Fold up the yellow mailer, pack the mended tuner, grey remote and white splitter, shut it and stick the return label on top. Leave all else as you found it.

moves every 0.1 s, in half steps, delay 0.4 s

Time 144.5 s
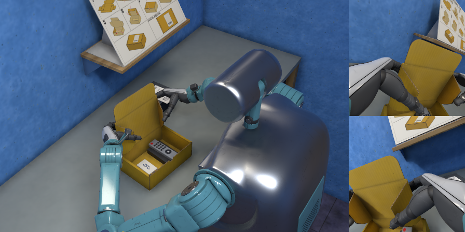C541 R483780584432547444437500577089t515492624i522596625m504596625e598784578 L457779555553547571580500440091t515510624i521404626m504404625e459774435

hold
hold
Rt500500499 Lt500498500
Lt500498501
hold
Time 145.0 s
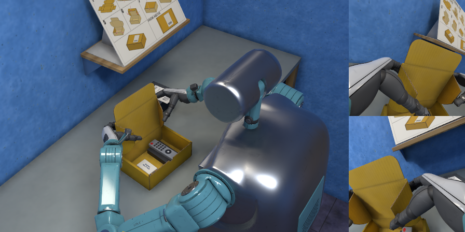C541 R483780584432547444437500577090t515491624i522596625m504596625e598784578 L457779555553547571580500440094t515513623i521404626m504404625e459774435

Rt500501500
Rt500500501
Rt500499501
hold
hold
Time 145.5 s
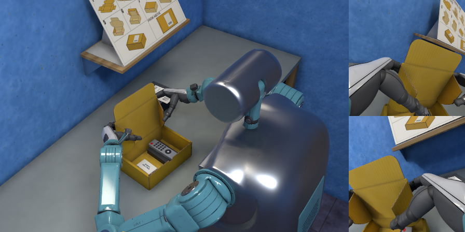C541 R483780584432547444437500577090t515491623i522596625m504596625e598784578 L457779555553547571580500440093t515511623i521404626m504404625e459774435

Rt501501500
hold
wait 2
Lt500499500
hold
hold
